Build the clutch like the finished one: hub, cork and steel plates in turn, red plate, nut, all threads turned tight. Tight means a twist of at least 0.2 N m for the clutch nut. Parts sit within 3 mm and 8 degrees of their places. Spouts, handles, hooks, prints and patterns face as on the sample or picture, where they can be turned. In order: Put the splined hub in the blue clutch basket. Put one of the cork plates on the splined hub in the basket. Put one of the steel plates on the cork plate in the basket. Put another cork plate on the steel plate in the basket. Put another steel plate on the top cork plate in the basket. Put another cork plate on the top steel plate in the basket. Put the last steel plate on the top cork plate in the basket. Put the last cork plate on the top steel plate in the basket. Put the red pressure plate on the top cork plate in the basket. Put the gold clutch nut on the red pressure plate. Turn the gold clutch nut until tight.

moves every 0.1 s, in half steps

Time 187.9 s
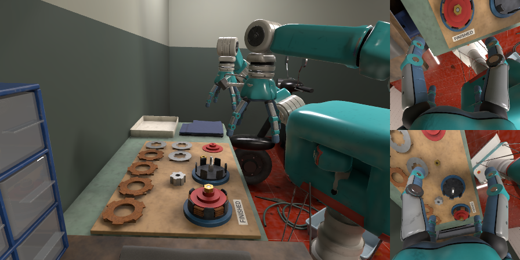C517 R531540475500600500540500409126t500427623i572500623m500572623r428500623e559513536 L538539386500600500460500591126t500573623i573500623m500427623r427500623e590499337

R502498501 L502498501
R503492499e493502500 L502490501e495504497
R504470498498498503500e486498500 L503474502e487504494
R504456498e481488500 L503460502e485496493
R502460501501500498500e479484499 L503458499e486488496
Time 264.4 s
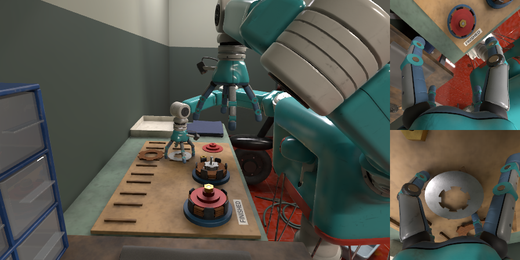C517 R486606495500600501403500474114t500436624i596500609m500563624r406500610e544541535 L519529379499600500500500600126t500573623i573500623m500427623r427500623e533496311

Rt500500499i501500499m500502499r497500497
R502498501t500499499r497500497
Ri502500498
hold
Rr498500498
Ri502500498r498500498
Rr498500498
Rt500505500i502500498m500495500r496500496
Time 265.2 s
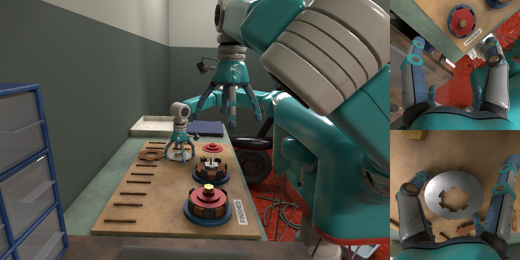C517 R486606495500600501403500474116t500435623i594500610m500565623r409500613e544542535 L519529379499600500500500600126t500573623i573500623m500427623r427500623e533496311

Rm500494500
Rm500494500
Rt500503500m500494500
Rm500494500
Rt500502500m500494500
Rt500500501m500497501
R503496499t500502501i500500499m500494501r498500498
Ri499500501r499500499
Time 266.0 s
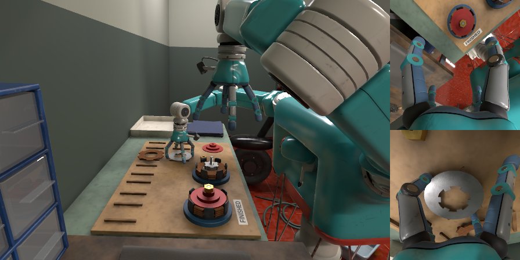C517 R486606495500600501403500474103t500440624i594500611m500556623r408500612e544542535 L519529379499600500500500600126t500573623i573500623m500427623r427500623e533496311

Rt500505500i498500501m500493500r501500500
R500496500i499500501m500494500
R500490500
R500484500i497500502r498500498
R503472499500500500500i499500501
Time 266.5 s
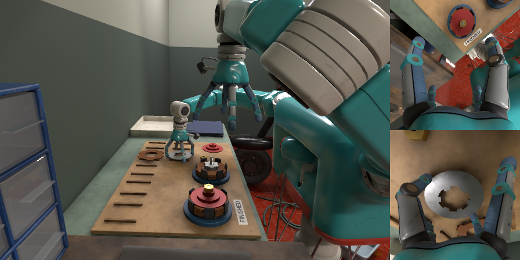C517 R486604495500600501403500474101t500441623i590500614m500555623r413500616e544541535 L519529379499600500500500600126t500573623i573500623m500427623r427500623e533496311

R504460498
R506440494i499500501
R511426486500498500500i499500500
R525422468500496500500e503462499 Le501500498
R541428450500494500500
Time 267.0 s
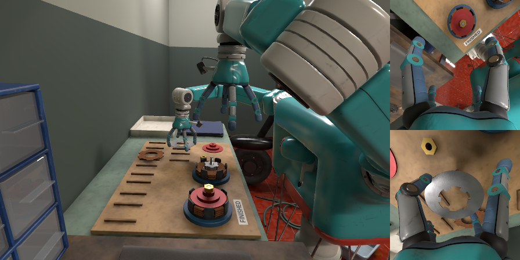C517 R489588490500600501404500472101t500441623i587500616m500555623r413500616e545534535 L519529379499600500500500600126t500573623i573500623m500427623r427500623e533496311

R554450435500492500500
R562474426500492500500
R565490420500494500500
R564494418500494500500
R564498418498492499500
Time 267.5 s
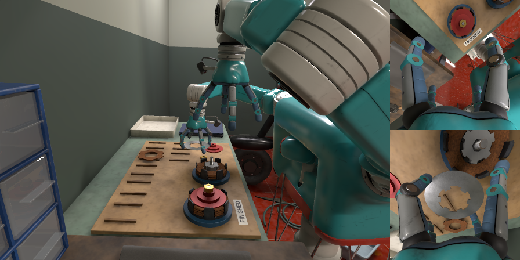C517 R505583470499600501406500466101t500441623i586500617m500555623r413500616e542531532 L519529379499600500500500600126t500573623i573500623m500427623r427500623e533496311

R565500420498494499500
R561508427500496500500
R554518435e464504463
R535530456
R518534479
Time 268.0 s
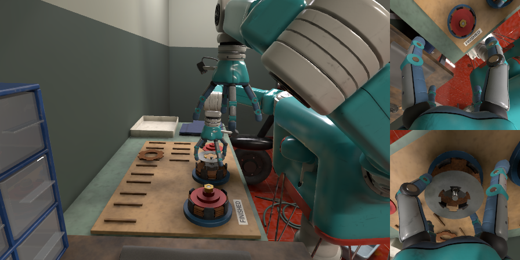C517 R518589454499600502407500463101t500441623i586500617m500555623r413500616e533533524 L519529379499600500500500600126t500573623i573500623m500427623r427500623e533495311

R509528494
R503516499498498499500
R502506501
R502500501500500500500
hold
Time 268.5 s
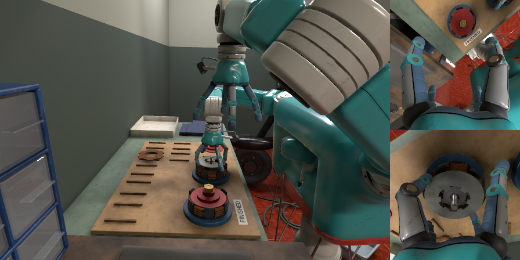C517 R518592453500600501407500463101t500441623i586500617m500555623r413500616e533536523 L519529379499600500500500600126t500573623i573500623m500427623r427500623e533496311

R500496500
R500496500
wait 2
R500500500
R500504500498502499500
R500508500
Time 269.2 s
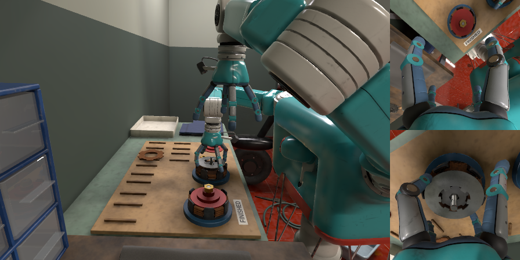C517 R518593453500600500407500463101t500441623i586500617m500555623r413500616e533536523 L519529379499600500500500600126t500573623i573500623m500427623r427500623e533496311

R502506501
R503504499
R503502499
hold
R502500501
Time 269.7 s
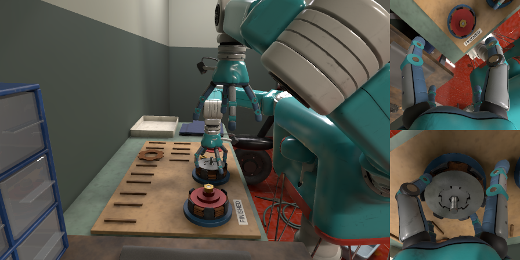C517 R518595453500600500407500463101t500441623i586500617m500555623r413500616e533537524 L519529379499600500500500600126t500573623i573500623m500427623r427500623e533496311

R502500501
R502502501
R501504498
R501504498
hold
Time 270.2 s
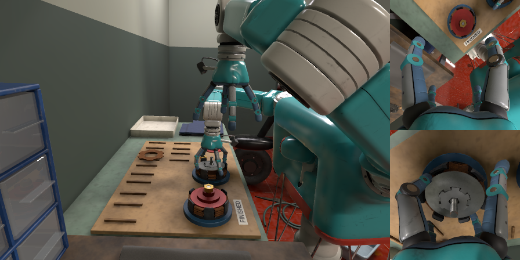C517 R518596453500600500407501463101t500441623i586500617m500555623r413500616e533538523 L519529379499600500500500600126t500573623i573500623m500427623r427500623e533496311

R502498501
hold
hold
hold
Rt500502500i502500498m500497500r498500499
Rt500499500i501500500m500500501r499500500
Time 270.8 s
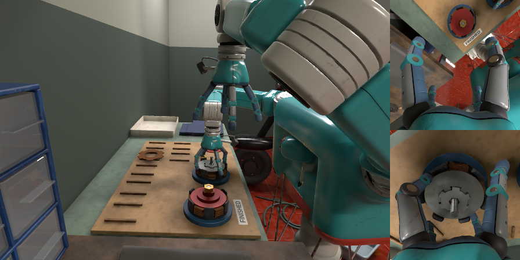C517 R518597454500600500407500463102t500441623i586500617m500556623r413500616e533538524 L519529379499600500500500600126t500573623i573500623m500427623r427500623e533496311

R501494498t500498500m500502500
R501490498t500497500i501500499m500503500
R502484501t500494500i503500498m500508500r497500498
R501476503t500489500i507500495m500516500r495500496
R496458502t500490500i508500494r496500497
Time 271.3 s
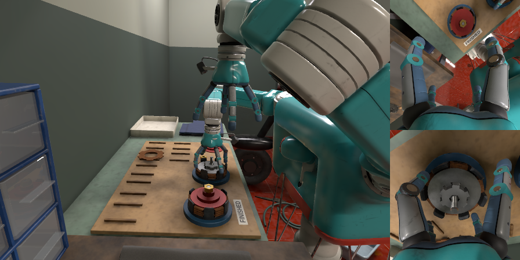C517 R518594454500600500407500463118t500434623i589500615m500564624r412500615e533537524 L519529379499600500500500600126t500573623i573500623m500427623r427500623e533496311

R487444509500502500500r496500497
R459446526500508500500i504500496
R434462543500516500500i503500497r497500497
R415478555500524500500r496500497
R408492558502530501500i502500498
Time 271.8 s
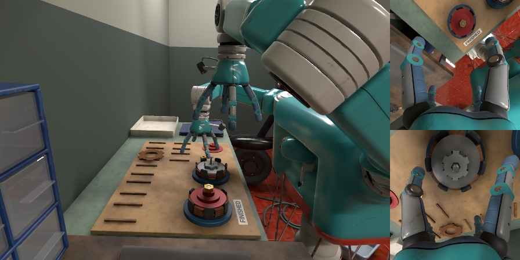C517 R505583462501600500404501474126t500427623i593500612m500573623r409500613e536532527 L519529379499600500500500600126t500573623i573500623m500427623r427500623e533496311

R407498560501534503500i502500498
R407498560501534503500r497500497
R409498561502534501500i502500498r497500497
R407498560502534501500i504500496r497500497e485502483
R408498558502534501500i505500496r498500498e478500474
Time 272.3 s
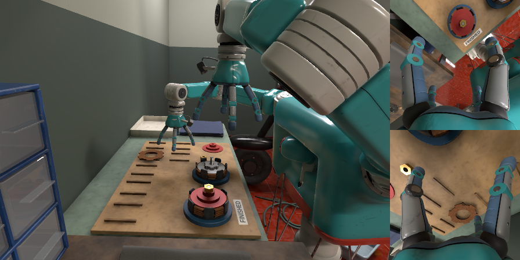C517 R483583476501600500400501502126t500427623i591500613m500573623r408500612e534533525 L519529379499600500500500600126t500573623i573500623m500427623r427500623e533496311

R407498560502534501500r496500496e472500466
R410504559501534503500
R411516557501534503500
R427540548502530501500
R444558536502524501500
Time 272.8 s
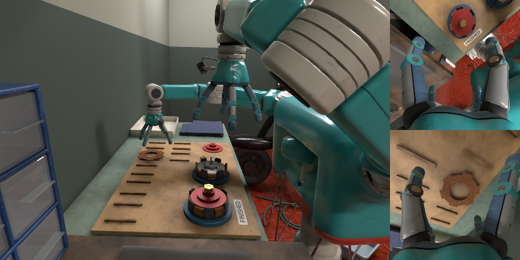C517 R457587492501600500406501535126t500427623i596500609m500573623r408500612e526536513 L519529379499600500500500600126t500573623i573500623m500427623r427500623e533495311

R469564523501516503500
R486554510
R498534503
R500518500
hold
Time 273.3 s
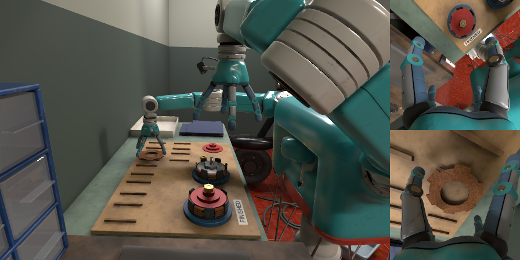C517 R452600496500600500409500542126t500427623i596500609m500573623r408500612e523543509 L519529379499600500500500600126t500573623i573500623m500427623r427500623e533495311

hold
hold
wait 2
R503504499499502497500
R503510499
R503514499
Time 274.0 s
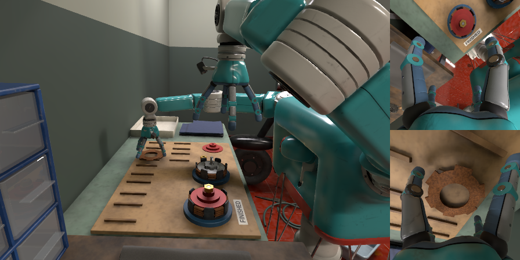C517 R452602495501600500409501542126t500427623i596500609m500573623r408500612e523544508 L519529379499600500500500600126t500573623i573500623m500427623r427500623e533495311

R502514501500502500500
R502512501
R501508498
R501502498
hold
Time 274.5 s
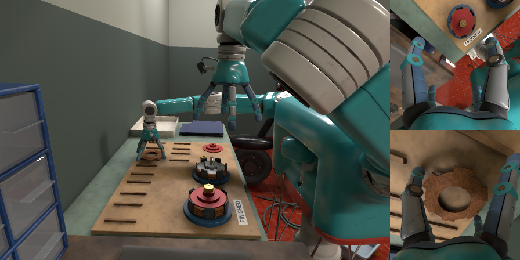C517 R452605495501600500410501543126t500427623i596500609m500573623r408500612e523546508 L519529379499600500500500600126t500573623i573500623m500427623r427500623e533495311

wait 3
Rt500509500m500491500
Rt500512500m500488500
Rt500512500m500489500
Rt500506500m500498500
Rt500504502i499500500m500489503r497500497
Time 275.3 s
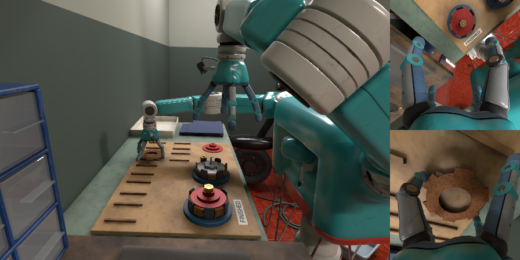C517 R452605495501600500410501543118t500436623i596500609m500567622r408500612e523546508 L519529379499600500500500600126t500573623i573500623m500427623r427500623e533495311

Rt500511503i497500503m500476504r499500500
Rt500517503i494500505m500467503r503500502
Rt500519503i494500505m500471503r504500503
R502492501t500522502i494500504m500470501r505500504
R502484501i495500504r506500504
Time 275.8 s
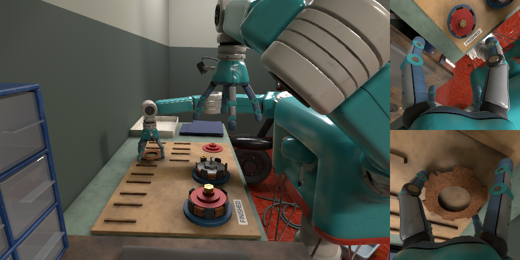C517 R452604496501600500410501543115t500435624i588500616m500564624r412500615e523546508 L519529379499600500500500600126t500573623i573500623m500427623r427500623e533495311

R504466498i496500503
R508444495i495500503
R519428489i498500502r504500503
R538420477500502500500r505500503e521454537
R560428462500504500500i498500501r504500502e531456548
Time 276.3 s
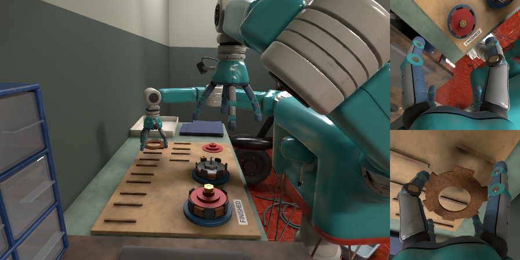C517 R458589492501600500410501544115t500435624i584500618m500564624r419500620e525538513 L519529379500600500500500600126t500573623i573500623m500427623r427500623e533495311

R579446451500506500500i498500501r500500499e534466550
R589468446498506499500r501500500
R593482443498504499500i498500501r503500501
R595494440500504500500
R594496439500504500500i498500501r504500502
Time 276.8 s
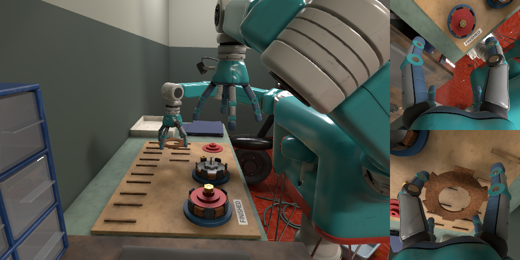C517 R481583477500600501412499548115t500436624i581500620m500564624r422500621e534533524 L519529379500600500500500600126t500573623i573500623m500427623r427500623e533495311

R595496440498504499500
R597496441499506497500e511488509 Le502500501
R594498442501506498500
R593496440500504500500i498500501
R593500440498504499500
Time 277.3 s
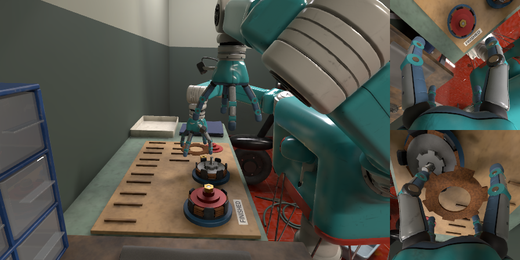C517 R506583461500600501414499552115t500436624i579500621m500564624r424500622e536531526 L519529379500600500500500600126t500573623i573500623m500427623r427500623e533495311

R587510446
R569522459
R543534473
R522534488
R508524495
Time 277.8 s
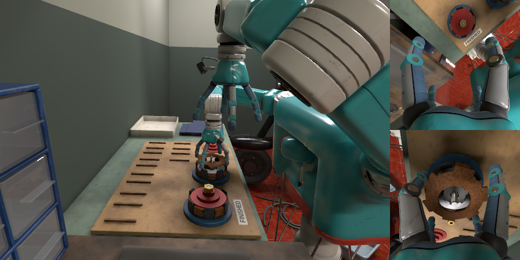C517 R518590454500600501415500552115t500436624i578500621m500564624r424500622e533534523 L519529379499600500500500600126t500573623i573500623m500427623r427500623e533495311

R503512499
hold
hold
R500496500
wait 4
R502500501500504500500
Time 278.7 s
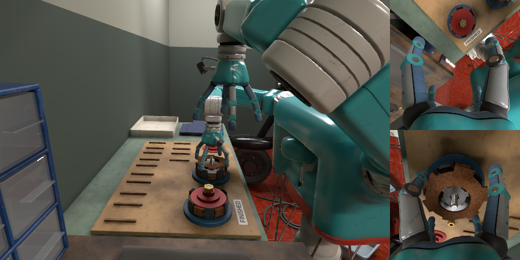C517 R518592453500600501415500552115t500436624i578500621m500564624r424500622e533535523 L519529379499600500500500600126t500573623i573500623m500427623r427500623e533495311

R502504501499506502500
R503506499497506501500
R501508498
R500512500500502500500
R502514501
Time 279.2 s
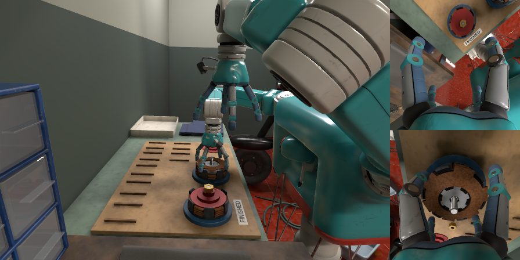C517 R518595453500600500417500556115t500436624i578500621m500564624r424500622e533537524 L519529379499600500500500600126t500573623i573500623m500427623r427500623e533495311

R503510499
R503508499
hold
R502500501
hold
hold
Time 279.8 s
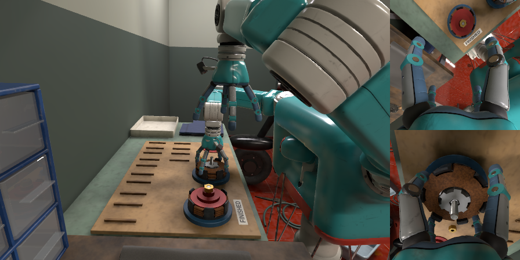C517 R518597453500600500417500556115t500436624i578500621m500564624r424500622e533538524 L519529379499600500500500600126t500573623i573500623m500427623r427500623e533495311

hold
Rt500519502i499500500m500472501r501500500
Rt500512503i498500501m500480503
Rt500502502i497500502m500495503r502500501
Rt500495500i496500501m500505500r502500501
Ri496500501m500508499
Rt500495499
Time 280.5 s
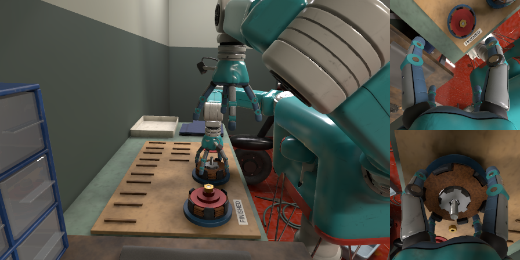C517 R518597453500600500417500556123t500432624i573500623m500568624r426500623e533538524 L519529379499600500500500600126t500573623i573500623m500427623r427500623e533495311

Rt500496499
hold
hold
R501482498t500509500i491500500m500492500r509500500
R501466498t500512500i487500500m500489500r513500500
R500460500t500511500i488500500m500489500r512500500e503472502
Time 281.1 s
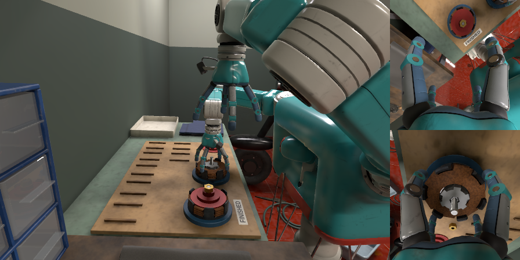C517 R518594453500600500417500556117t500435624i566500623m500565624r432500623e533536524 L519529379499600500500500600126t500573623i573500623m500427623r427500623e533495311

R502462501t500508499i501500500m500490499r498500500 Le497506501
R502466501t500506499i506500500m500490499
R501472506t500505500m500490500
R499472523t500505500m500488500
R502472549t500506500m500488500
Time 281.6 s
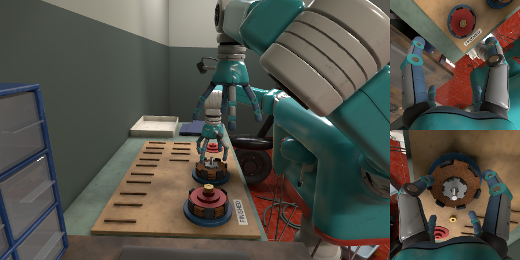C517 R518586454500600500417500556094t500445623i567500623m500552623r430500623e535531525 L519529379499600500500500600126t500573623i573500623m500427623r427500623e533496311

R501480572500494500500t500506500m500488500
R501488591500486500500t500505500m500489500
R501496598500478500500m500495500
R502498601502474501500t500502500m500496500
R501498603502472501500t500503500
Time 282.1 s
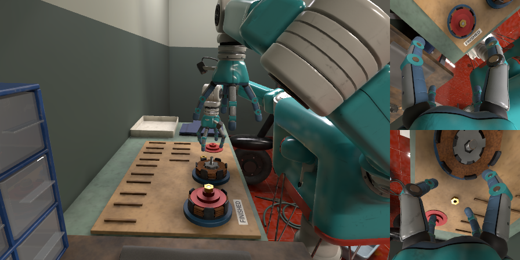C517 R519583479500600500410500543072t500452623i567500623m500538623r430500623e555528541 L519529379499600500500500600126t500573623i573500623m500427623r427500623e533496311

R501498603500472500500t500503500m500498500
R501498603500472500500t500504500
R501496603502472501500t500503500
R499496602502472501500t500503500
R500498597502474501500
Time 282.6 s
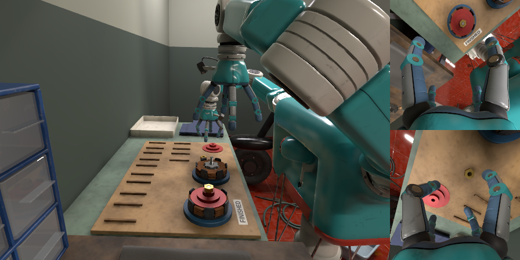C517 R519583506500600500402500519066t500457623i567500623m500536623r430500623e576523548 L519529379499600500500500600126t500573623i573500623m500427623r427500623e533496311

R500500585500480500500t500502500
R503498570500486500500
R501498546t500497500
R502496527502498501500t500498500i485500503m500487497r516500504
R501498513t500493500i497500500m500499500r504500500
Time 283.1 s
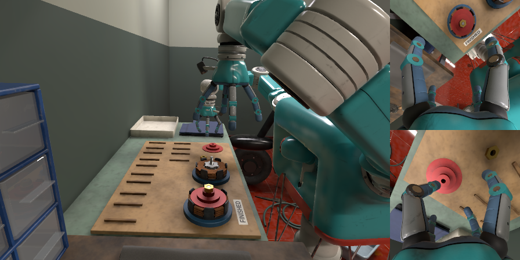C517 R519583522500600500400500509064t500457623i565500624m500534623r432500623e585520549 L519529379499600500500500600126t500573623i573500623m500427623r427500623e533496311

Rt500503500i490500499m500502500r511500499
Ri493500498m500506501r507500498
Ri491500499r509500499
Rt500504500i489500500r512500500
Rt500504500i488500500r512500500 B499500499
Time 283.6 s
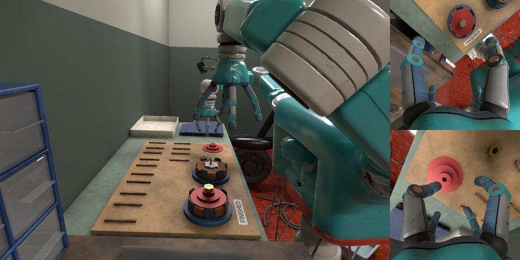C517 R519583523500600500400500509063t500460623i552500623m500535623r447500623e585520549 L519529379499600500500500600126t500573623i573500623m500427623r427500623e533496311

Rt500505500i488500500r512500500 B492500494
Ri488500500r512500500 B485500489
Rt500509498i488500498m500488497r512500498 B486500489
Rt500501500i499500500m500501500r501500500
Ri498500500m500502500r503500500
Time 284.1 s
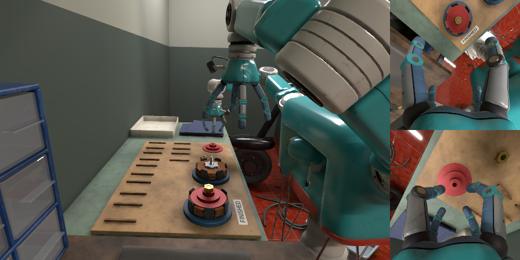C517 R527583524500600500401499511051t500467622i536500622m500531622r463500622e593520549 L525529381499600500502500600126t500573623i573500623m500427623r427500623e536496312

Rr501500501
hold
Rt500499500
hold
hold
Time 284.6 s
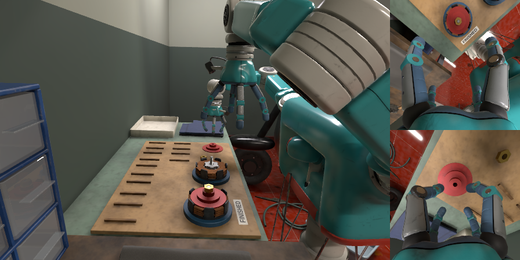C517 R527583524500600500401500511058t500465623i536500623m500535623r464500623e593520549 L524529381499600500502500600126t500573623i573500623m500427623r427500623e535496312

hold
hold
R503506499 B500500500
R503516499
R504532500
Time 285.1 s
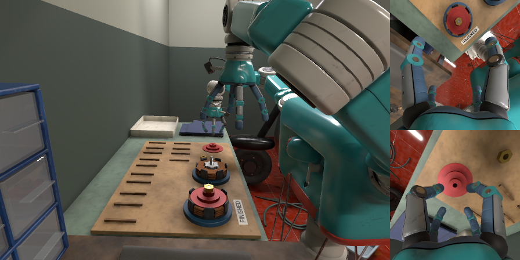C517 R527584524500600500401500511058t500464623i536500623m500536623r464500623e593520549 L524529381499600500502500600126t500573623i573500623m500427623r427500623e535496312

R504544500
R502548501
R502540501
R503528499
R503516499
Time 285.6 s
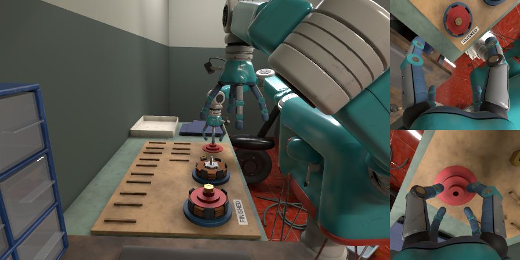C517 R527596525500600500401500511058t500464623i536500623m500536623r464500623e591523550 L524529381499600500502500600126t500573623i573500623m500427623r427500623e535496312

hold
R500498500
hold
hold
hold
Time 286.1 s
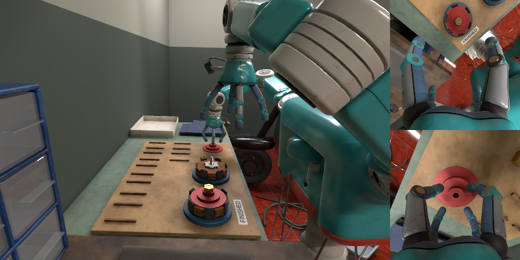C517 R527597525500600500401500511058t500464623i536500623m500536623r464500623e591523550 L524529381499600500502500600126t500573623i573500623m500427623r427500623e535496312

R499504497t500505500i496500500m500496500r505500500
R499510497
R499516497501500498500t500505500i496500500m500496500r505500500
R501518498t500505500i496500500m500496500r505500500
R500516500t500505500i496500500m500496500r505500500
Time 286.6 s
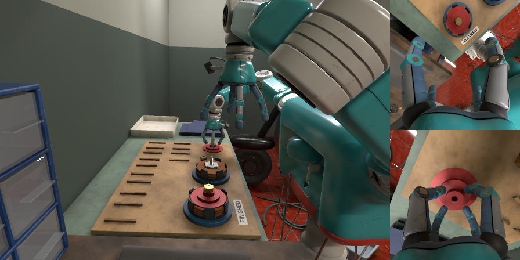C517 R526600524501600501401501511048t500470623i531500623m500531623r469500623e589525550 L524529381499600500502500600126t500573623i573500623m500427623r427500623e535496312

R502508501t500505500i496500500m500496500r505500500
R502502501t500505500i496500500m500496500r505500500
Rt500505500i496500500m500496500r505500500
Rt500505500i496500500m500496500r505500500
Rt500505500i496500500m500496500r505500500
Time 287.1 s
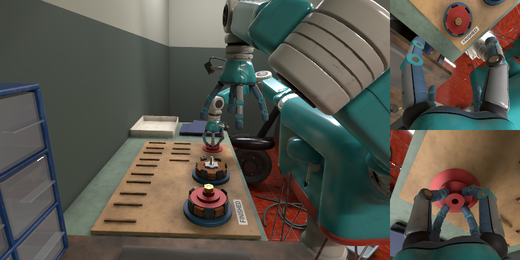C517 R526602524501600501401501511035t500478623i526500623m500526623r476500623e589525550 L524529381499600500502500600126t500573623i573500623m500427623r427500623e535496312

Rt500499500i496500500m500496500r505500500
Ri496500501m500501501r500500499
Rt500502499i499500500m500499500r503500499
R501498498t500516493i481500491m500481491r521500490
Rt500525487i469500480m500468481r533500480
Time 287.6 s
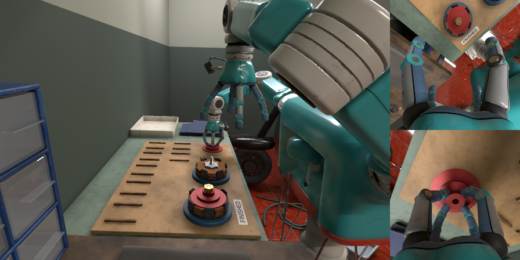C517 R526602524501600501401501511031t500479623i523500623m500524623r478500623e589525550 L524529381499600500502500600126t500573623i573500623m500427623r427500623e535496312

R501496498t500524486i467500478m500467479r534500477
R500488500i469500480m500468480r533500478
R500474500m500469481
R500454496
R500434488
